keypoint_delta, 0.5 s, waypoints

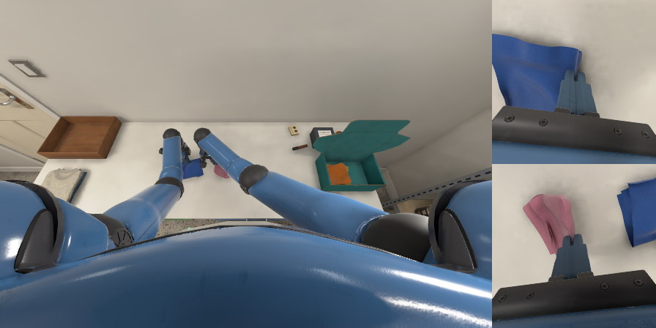R -167 785 417, 6 100 0, -100 6 0, 3. L -350 858 458, 1 100 -7, -6 7 100, 4. Base. Head 0 63. Camera 872, 0 89 46, 100 0 0

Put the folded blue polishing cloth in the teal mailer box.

R501500500493500500502499501 L502471492501500494500500503 B500500500
